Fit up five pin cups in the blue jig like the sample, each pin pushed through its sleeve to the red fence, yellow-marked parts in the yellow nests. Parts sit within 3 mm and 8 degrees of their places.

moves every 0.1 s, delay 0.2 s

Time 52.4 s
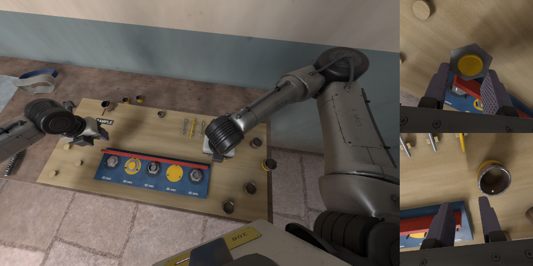C568 R515624281500600500599500484034e586570320 L410625291500600500593500536045e367559225 E481569

L561501471
L561501471
L561501472e522498538
L560500472
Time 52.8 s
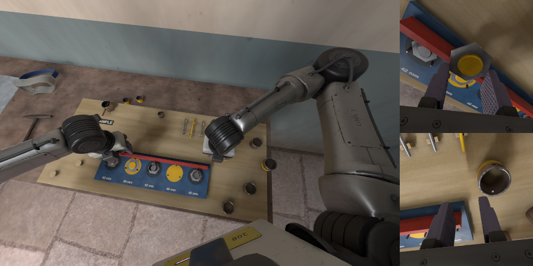C568 R515625281500600500599500484034e586570320 L435625279500600500593500536045e372559235 E481569

L560500472
L559501472
L556504473
L544512479
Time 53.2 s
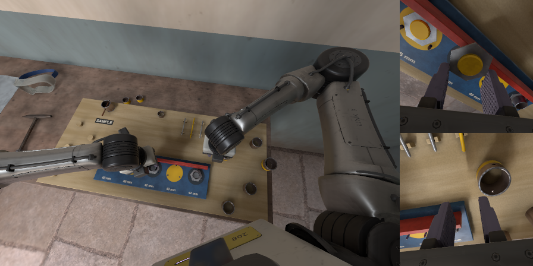C568 R515624281500600500599500484034e586570320 L460625268500600500593500536045e385559254 E481569

L531520485
L516522492
L506518497500500500500
L500510500
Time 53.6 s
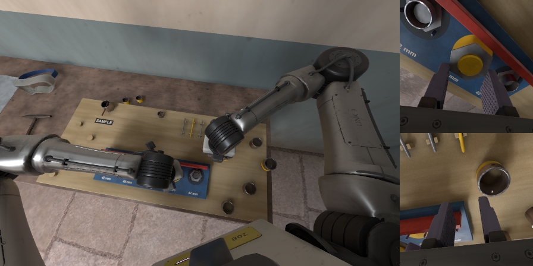C568 R515624281500600500599500484034e586570320 L477631259500600500593500536045e398567266 E481569

hold
hold
hold
L500501500
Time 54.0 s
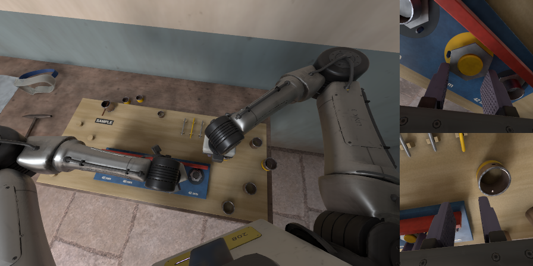C568 R515624281500600500599500484034e586570320 L477634259500600500593500536045e398569266 E481569

L500503500e502499501
L500505500
L500506500
L500506500
L500506500
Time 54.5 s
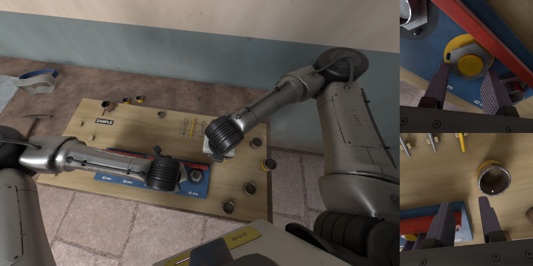C568 R515625281500600500599500484034e586570320 L477637259500600500593500536045e399570266 E481569

L500506500
L500505500
L500503500
hold
